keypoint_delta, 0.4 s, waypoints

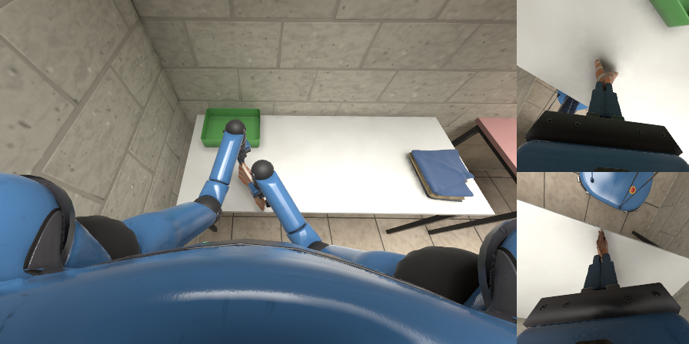R 15 755 288, 0 100 0, -88 0 -47, 5. L -84 754 469, 0 100 0, 88 0 48, 4. Base. Head 5 62. Camera 944, 0 88 47, 100 0 0

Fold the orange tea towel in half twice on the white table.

R503500501503501502495501498 L503500502503500501495500497 B474525537
